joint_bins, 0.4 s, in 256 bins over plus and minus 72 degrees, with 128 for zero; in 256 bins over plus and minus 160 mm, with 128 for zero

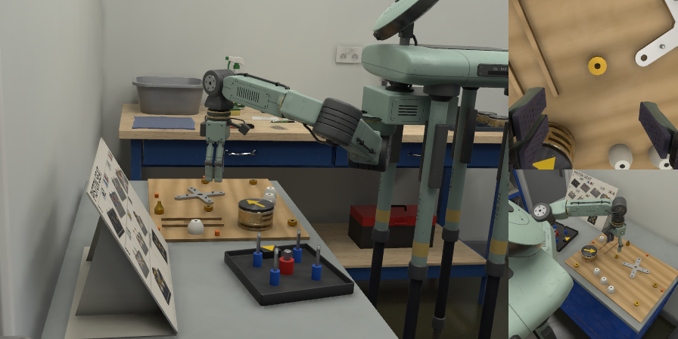R joints -60 110 76 109 -114 -96 -34, 664 13 975, 0 0 -100, -31 -95 0, 82. Torso joints 618. Base. Camera 874 1636 1415, -18 -95 -25, -98 18 5

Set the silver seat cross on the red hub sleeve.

153 129 134 118 130 129 126 174 128 128 128 128
